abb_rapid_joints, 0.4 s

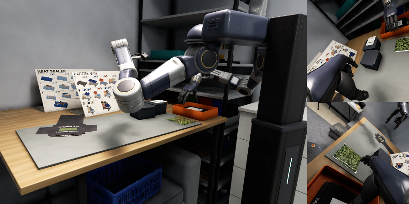R joints 29 63 -61 67 90 -94 -73, 512 -103 99, -1 0 -100, -25 97 0, 96, tips 15 -28 114, 21 120 116, 4 121 117, -12 121 112, -28 115 94. L joints 80 66 -60 102 89 -78 -23, 468 327 221, 14 -10 -99, -80 57 -17, 50, tips 15 -2 125, 15 -92 126, 6 -44 74, -10 -41 66, -22 -39 59. Torso joints 622. Base. Camera -525 741 363, 86 -48 -20, -48 -88 4
T_ROB_R: MoveAbsJ [29.1,63.2,-60.8,66.8,89.6,-93.7,-72.8], vmax, fine, tool0;
T_ROB_R: g_MoveTo 96.0;
T_ROB_R: Set_thumb [15.4,-28.2,113.8];
T_ROB_R: Set_index [21.4,120.4,115.5];
T_ROB_R: Set_middle [3.7,120.6,116.7];
T_ROB_R: Set_ring [-12.1,121.1,112.5];
T_ROB_R: Set_little [-28.0,114.7,94.5];
T_ROB_L: MoveAbsJ [80.5,66.4,-60.4,101.6,88.6,-78.3,-23.1], vmax, fine, tool0;
T_ROB_L: g_MoveTo 50.4;
T_ROB_L: Set_thumb [15.1,-2.2,124.6];
T_ROB_L: Set_index [15.2,-91.5,126.0];
T_ROB_L: Set_middle [6.3,-43.7,74.3];
T_ROB_L: Set_ring [-9.9,-40.6,66.0];
T_ROB_L: Set_little [-21.7,-39.1,59.1];
Set_torso [622.2];
Set_base [0.0,0.0,0.0];

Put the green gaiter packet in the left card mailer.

T_ROB_R: MoveAbsJ [24.9,56.9,-65.3,78.3,83.8,-84.8,-59.5], vmax, fine, tool0;
T_ROB_R: Set_thumb [15.5,-24.6,116.0];
T_ROB_R: Set_index [21.3,116.1,117.6];
T_ROB_R: Set_middle [3.7,117.2,118.4];
T_ROB_R: Set_ring [-12.1,119.0,114.2];
T_ROB_R: Set_little [-28.4,115.8,93.5];
T_ROB_L: MoveAbsJ [80.4,66.5,-60.4,101.5,88.6,-78.4,-23.0], vmax, fine, tool0;
T_ROB_L: g_MoveTo 50.0;
T_ROB_L: Set_thumb [14.9,-2.3,124.7];
T_ROB_L: Set_index [15.2,-90.8,126.4];
T_ROB_L: Set_middle [6.3,-43.7,74.4];
T_ROB_L: Set_ring [-9.9,-40.6,66.1];
T_ROB_L: Set_little [-21.5,-39.1,59.1];
Set_base [0.0,0.1,0.0];
